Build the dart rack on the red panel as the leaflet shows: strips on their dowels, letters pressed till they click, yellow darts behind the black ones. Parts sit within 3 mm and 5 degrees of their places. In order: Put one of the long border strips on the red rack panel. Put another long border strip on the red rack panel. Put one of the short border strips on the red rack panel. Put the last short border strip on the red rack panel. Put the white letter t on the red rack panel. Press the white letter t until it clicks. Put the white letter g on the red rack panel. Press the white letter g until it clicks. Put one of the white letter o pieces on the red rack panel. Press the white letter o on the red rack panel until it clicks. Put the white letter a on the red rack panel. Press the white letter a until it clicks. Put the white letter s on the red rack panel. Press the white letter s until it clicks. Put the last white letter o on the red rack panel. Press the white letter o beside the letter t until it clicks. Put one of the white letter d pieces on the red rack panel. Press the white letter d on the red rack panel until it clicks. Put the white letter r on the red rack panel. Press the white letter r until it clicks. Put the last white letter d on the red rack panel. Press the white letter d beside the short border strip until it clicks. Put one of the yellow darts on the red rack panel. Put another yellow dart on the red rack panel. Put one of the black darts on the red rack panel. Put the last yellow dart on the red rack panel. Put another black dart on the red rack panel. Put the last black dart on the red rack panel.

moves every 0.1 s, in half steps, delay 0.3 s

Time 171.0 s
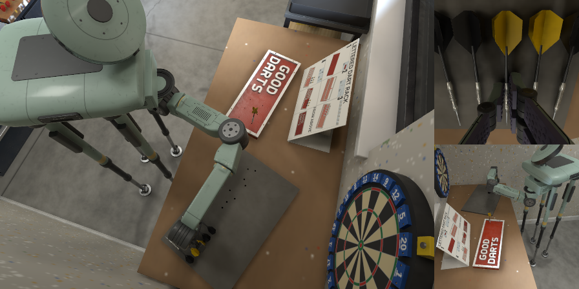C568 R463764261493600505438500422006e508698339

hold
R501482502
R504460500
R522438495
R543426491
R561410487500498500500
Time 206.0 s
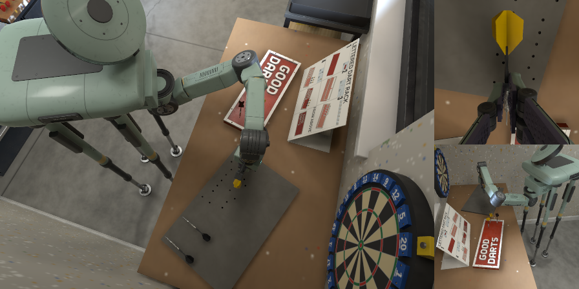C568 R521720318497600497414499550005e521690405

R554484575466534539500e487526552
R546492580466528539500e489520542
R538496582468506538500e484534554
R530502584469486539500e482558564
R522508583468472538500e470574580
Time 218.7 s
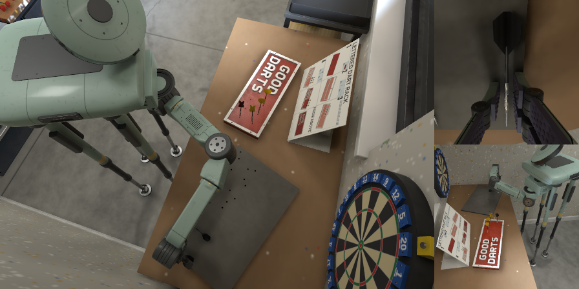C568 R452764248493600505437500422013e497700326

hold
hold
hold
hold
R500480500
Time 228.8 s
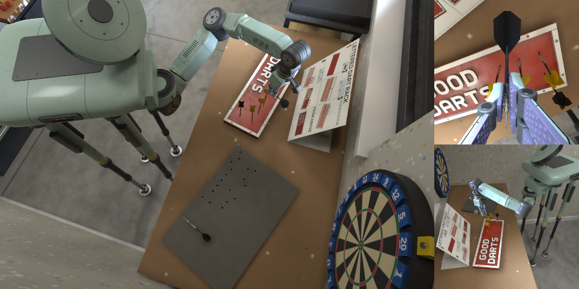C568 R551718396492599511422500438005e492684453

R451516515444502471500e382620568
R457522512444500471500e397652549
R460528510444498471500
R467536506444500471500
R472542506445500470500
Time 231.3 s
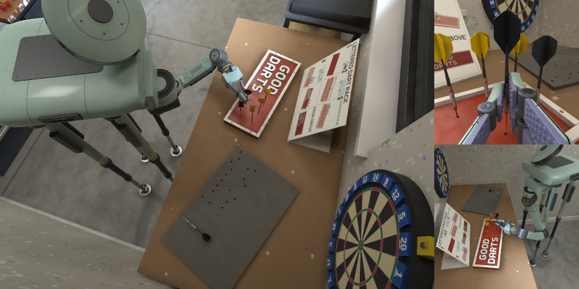C568 R524749407549512414413499451005e422793444

R500510500
R500508500
R500508500
R500508500
R503510501
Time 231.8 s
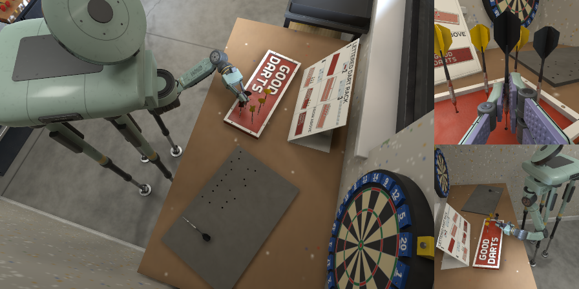C568 R524751407549512414413499451005e422794442

R503508501
R502508499
R500506500
R500506500
R500506500
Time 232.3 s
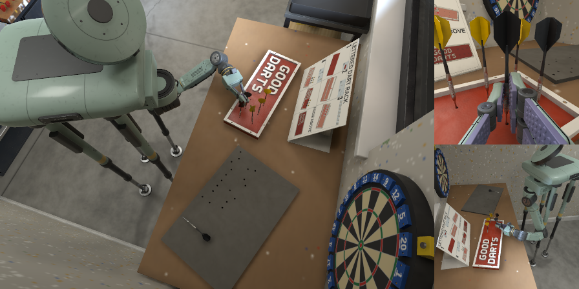C568 R525753407549513414413499451005e421795441

hold
hold
R503502501
R503500501
hold
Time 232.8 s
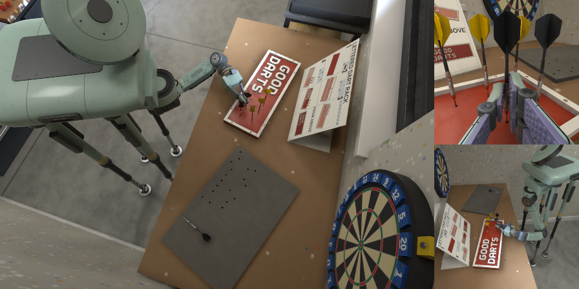C568 R524754407549512414413499450005e421796439

hold
R503502501
R503504501
hold
hold
R500500500500500500500
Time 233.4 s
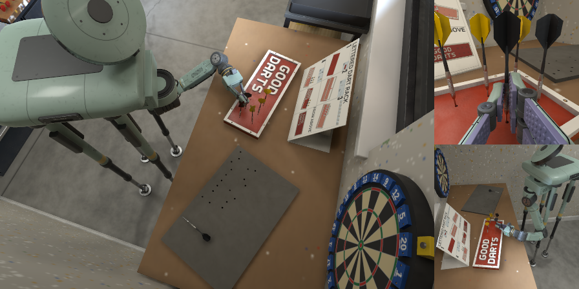C568 R525754407549512413413498451005e421795440

hold
hold
hold
R500500500500500500512
hold
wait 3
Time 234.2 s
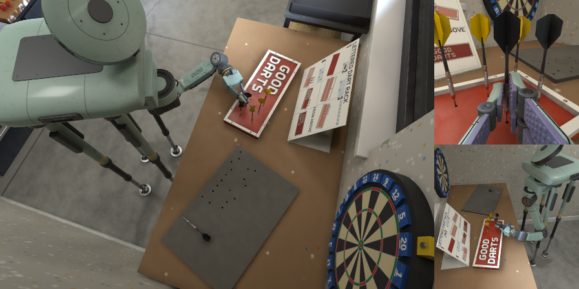C568 R525754407549512413413498451008e421795440

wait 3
R488500525502500499500
R472494545
R449474541502502499500
R430450522500508500500
R412434514506518503500
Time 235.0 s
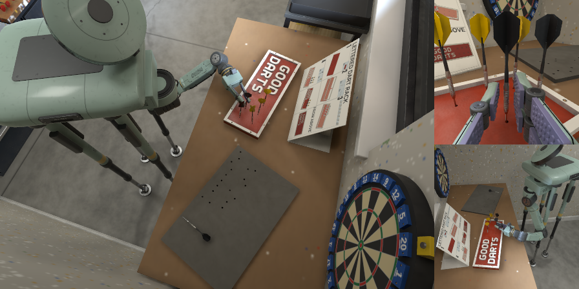C568 R524754409549512413413499451018e421795440

R399426511513528507500
R396424493523536508500
R406432465531540511500e491400589
R437458425539542509500e522394591
R476488392542544507500e568396588
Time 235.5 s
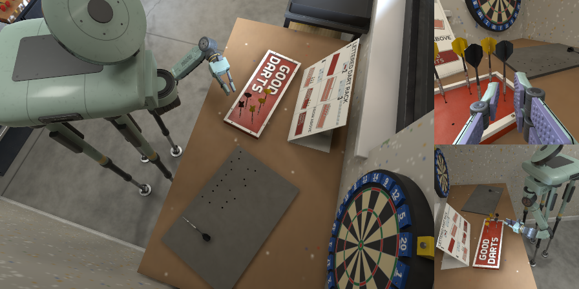C568 R504741416539518410408499461018e413786449

R506514381544542506500e610394581
R520524382547540502500
R527528385548538497500
R529528386549536494500
R528530383550534491500
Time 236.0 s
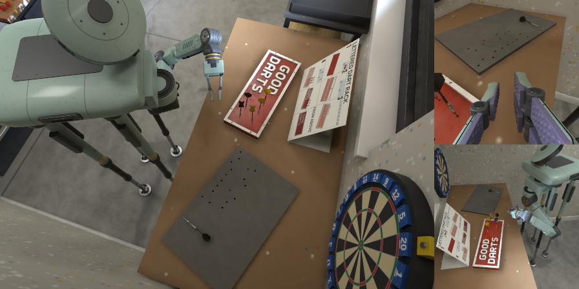C568 R492733396503552415400499496018e424759472

R524528380550526487500
R514526379549508485500
R505522379547490486500
R495518382545472487500
R488514390543460491500e606356334
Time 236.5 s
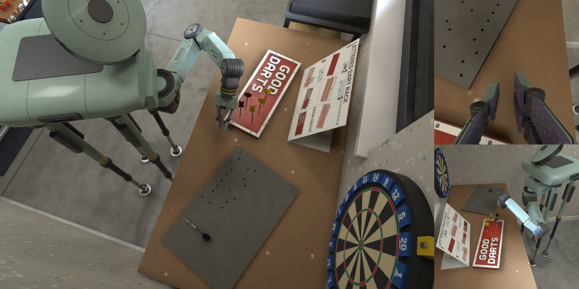C568 R499741366484585449404498527018e474721474

R480512395537452493500e601416320
R474510398533448498500e593468315
R468508399530446502500e579496314
R466508400527446504500e563524323
R464508396518444504500e550554336
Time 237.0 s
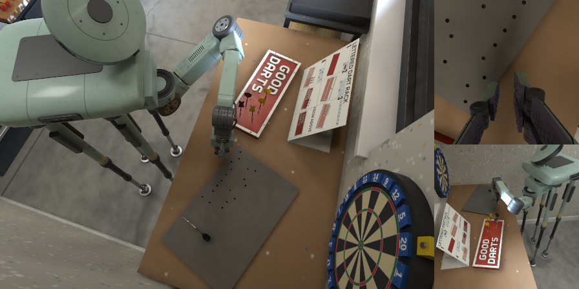C568 R497745336499599487400499502018e507683435

R462512388511442503500e532556349
R460514380505440502500e505524363
R458512380500444500500e483494377
R452512378497450499500e473490383
R450518382497460499500
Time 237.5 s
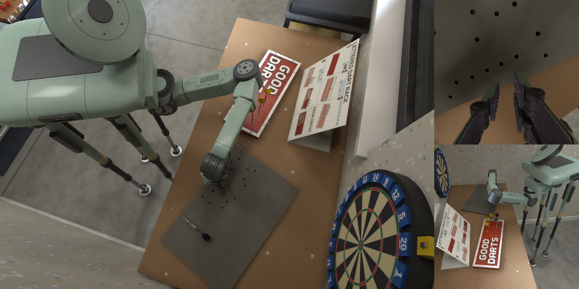C568 R488748309496600507412500452018e523690388

R449522393497476499500
R452522415
R458520439
R466518457
R482510480
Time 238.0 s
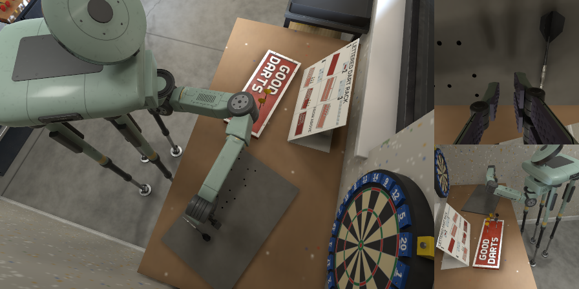C568 R477752280493599507436501423018e515690357

R494504494
R500500500
hold
R500502500
R500522500
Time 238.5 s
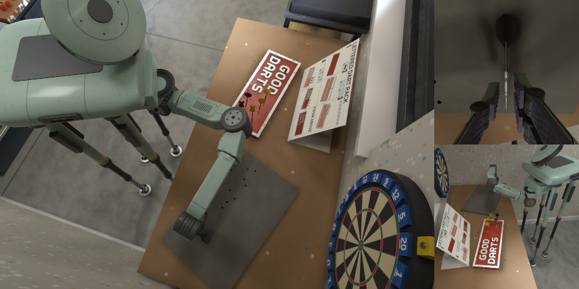C568 R468756268493600506438500422018e511692346

R500542500
R502540499
R501524502
R500512500
R500508500
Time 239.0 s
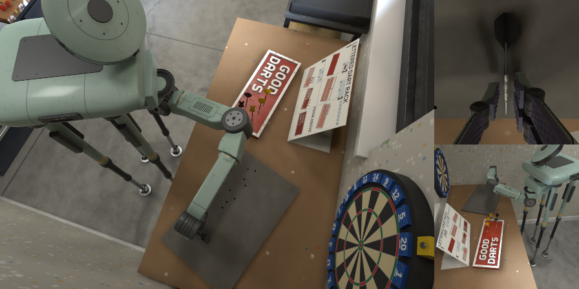C568 R468760268493600506437500422018e511694346

hold
hold
R500500500500500500482
hold
hold
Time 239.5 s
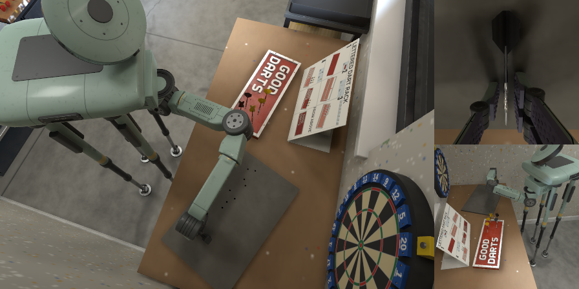C568 R468764268493600506437500422018e512696346

hold
hold
hold
hold
hold
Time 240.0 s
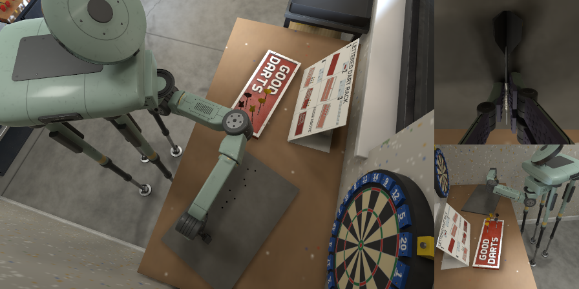C568 R468764268493600506437500422006e512696346

hold
hold
R501482502
R506464506
R527458529
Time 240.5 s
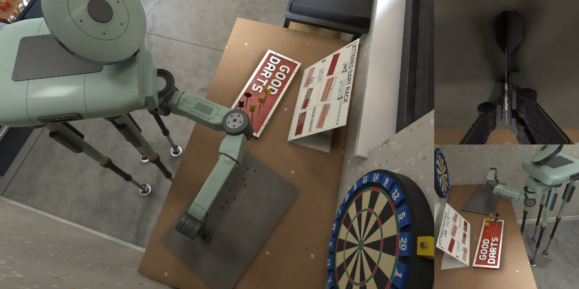C568 R468764268493600506437500422005e512696346

R551468557500502500500
R575470580500504500500
R583464589500506500500
R580456593503508501500
R575446596503510501500e520488608
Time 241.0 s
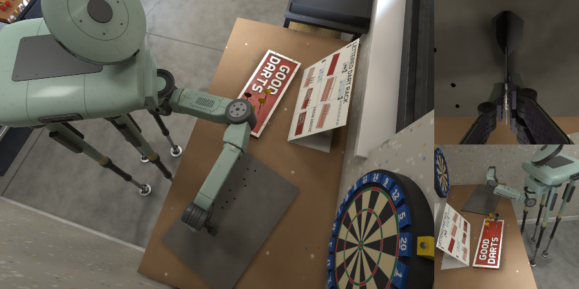C568 R476756276493600505437500423005e515692353

R565436595502510499500
R553424594502512499500
R543410593503512501500
R531406588503512501500
R526404586503512501500
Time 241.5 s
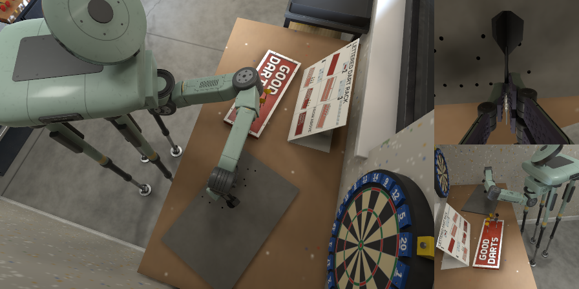C568 R495742301494600505431500428005e521687383

R526408590503514501500
R530418602503514501500e482496580
R535434611503512501500e483510586
R540456617503512501500e480520593
R543474622501512502500e460508606
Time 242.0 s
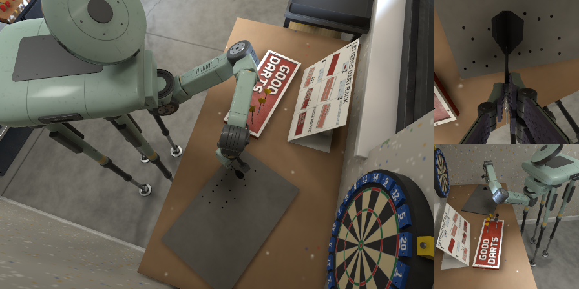C568 R503718325495600506423500436005e517681406

R545490626503512501500e438492613
R546500627503512501500e432498610
R547504625501510502500e426500599
R549506624500508500500e417494590
R547504625502506499500e418496576
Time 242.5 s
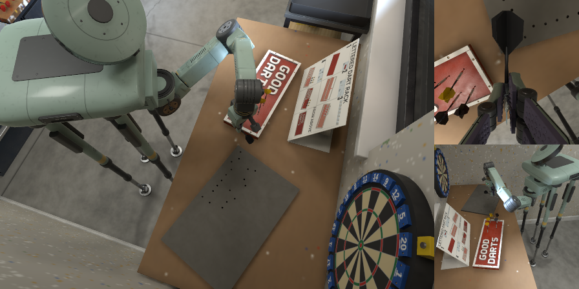C568 R514710357495600507416500445005e508683433

R547504625499506498500e416498568
R549506624484504491500e401514578
R550506621466500480500e388540588
R546504614453498473500e385566585
R543504604450500470500e386574571
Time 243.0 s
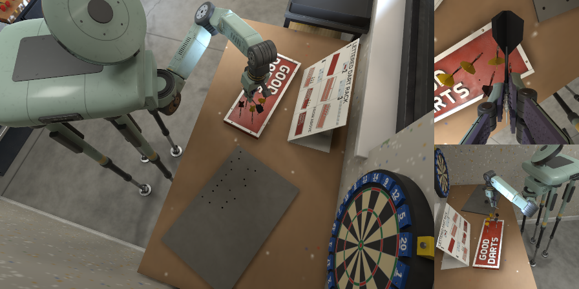C568 R527711390496600505413499451005e487683456

R539504593449500469500e405592556
R537504589447498469500
R533514587446498468500
R526530577447500469500
R509554550447500469500
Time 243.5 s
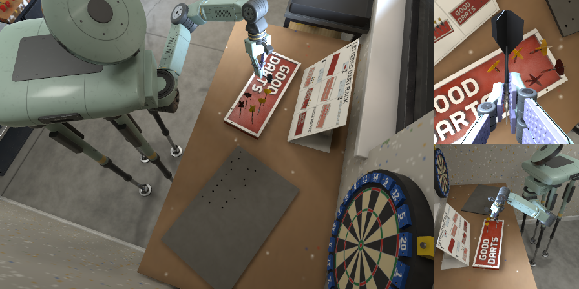C568 R538712418520590462413499451005e459700476

R493576520448498471500
R477586487448498471500
R468586465449500473500
R462582455454500475500
R465576456464502479500
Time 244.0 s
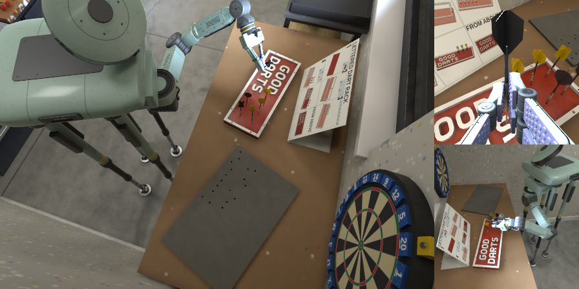C568 R541725431542553426413499450005e444741479

R470560462477502487500
R479542473491502496500
R487526484
R494514494
R499506498
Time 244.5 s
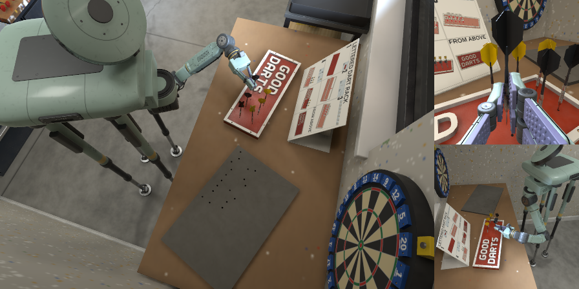C568 R532744421549518415413499450005e431784456

hold
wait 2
R500502500
R500506500
R500510500503500501500
R500512500
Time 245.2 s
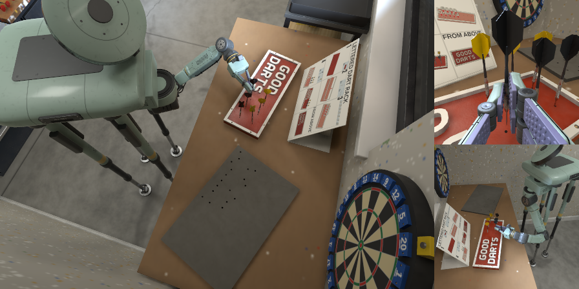C568 R531747420548518414413499451005e430787452

R500512500503500501500
R500510500
R500508500
R500508500
R500508500
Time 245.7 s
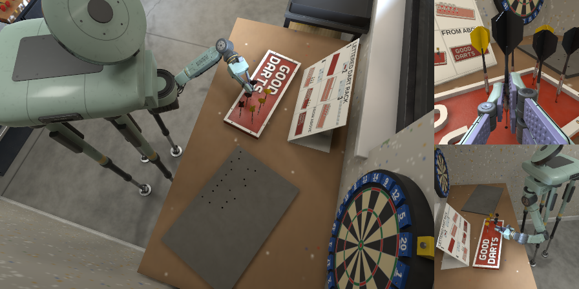C568 R531749420548519415413500451005e429788452

R500508500
R502510499
R503510501
R503508501
R501506502
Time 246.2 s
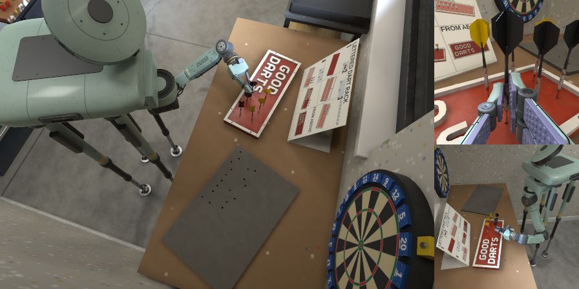C568 R531752420548520415413500451005e429789450

R501506502
R501506502
R500504500502500499500
hold
hold
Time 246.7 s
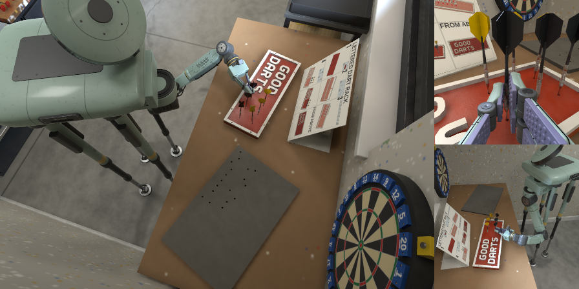C568 R531753420548520415413499451005e429790449

R501502502
hold
R501502502500500500512
hold
hold
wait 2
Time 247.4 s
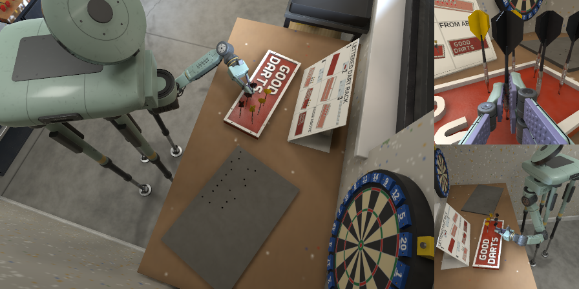C568 R531754420548520414413500451005e429790449

hold
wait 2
R487494523
R475486546
R467468557
R467452557500500500522
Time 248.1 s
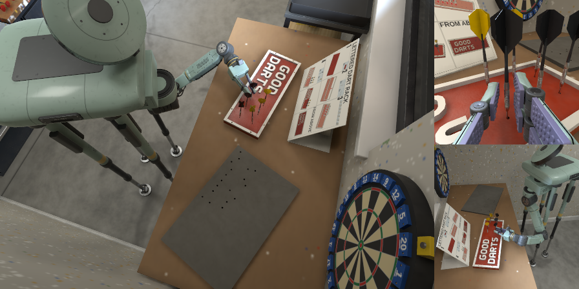C568 R532754420548520415413500451018e429790449

R469446556
R470448555
R475456546e488462532
R481466533
R491482516
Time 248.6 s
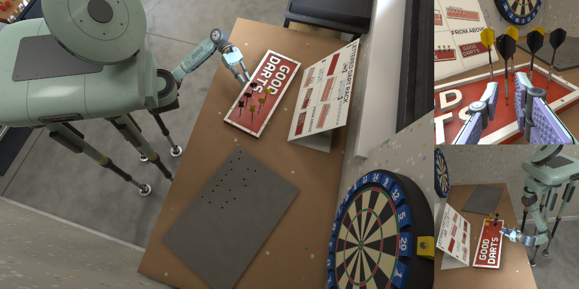C568 R524745433548520415413500451023e425783456

hold
R500500500
hold
hold
B494501496
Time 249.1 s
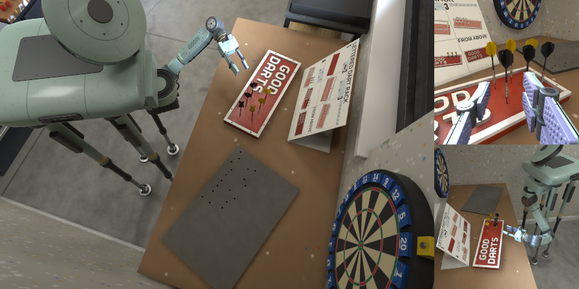C568 R520738441548520415413500451040e423777461

B485504489
B473508480
B463511473
B454513465
B446516459
B441518456
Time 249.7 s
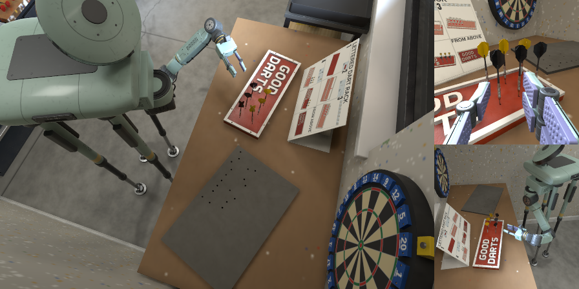C568 R516738438545520413411500454040e420777460

B437520453
B436520451
B435520450
B436519452
B441518456
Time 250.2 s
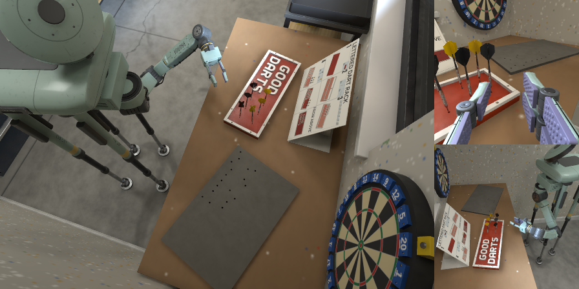C568 R493738424532520407406500467040e402777460

B446517459
B454514465
B462511471
B473507479
B483504487
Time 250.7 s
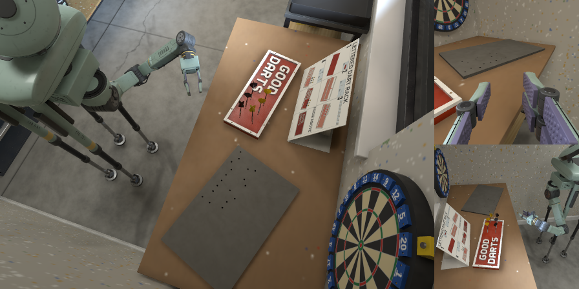C568 R465738412516520403401500484040e381777463

hold
hold
hold
hold
hold
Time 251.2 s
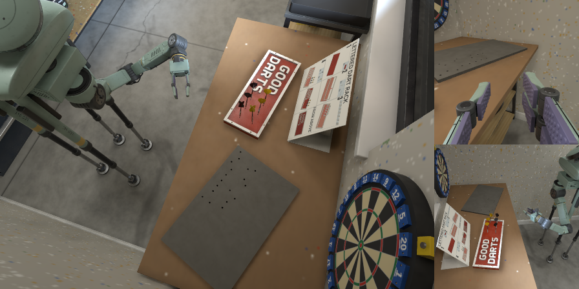C568 R453738408509520402400500490040e373777465

hold
R499498498
R496484488509506500500
R494472472519516501500
R491478450530526502500
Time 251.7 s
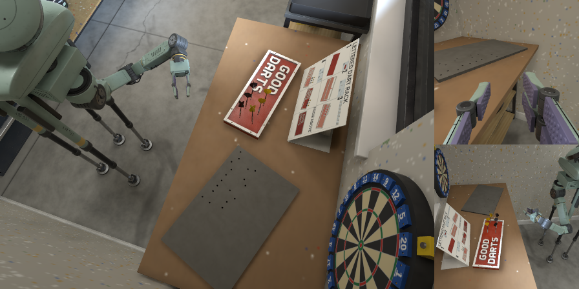C568 R453738408509520402400500490040e373777465

R487496434538534500500
R487506430543538495500
R487510434544540492500
R490510439543540488500
R491510441543538486500
